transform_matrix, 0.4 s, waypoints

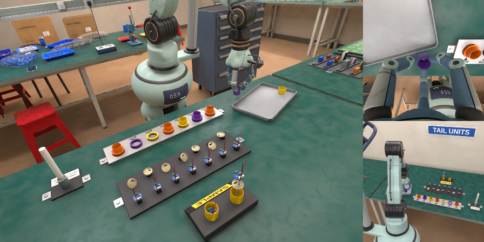R 354 101 81, 0 1 -100, -54 -84 -1, 25, tips 0 -19 147, 18 10 146, -19 12 146. Base. Camera 853 -441 439, -72 40 -57, 54 84 -9
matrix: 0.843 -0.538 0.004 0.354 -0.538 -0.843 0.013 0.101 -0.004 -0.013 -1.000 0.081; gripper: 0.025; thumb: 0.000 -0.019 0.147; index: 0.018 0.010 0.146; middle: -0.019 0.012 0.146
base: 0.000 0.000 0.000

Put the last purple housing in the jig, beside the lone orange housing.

matrix: 0.813 -0.582 0.007 0.349 -0.582 -0.813 -0.002 -0.058 0.006 -0.003 -1.000 0.084; gripper: 0.010; thumb: 0.000 -0.017 0.146; index: 0.015 0.009 0.145; middle: -0.016 0.011 0.146
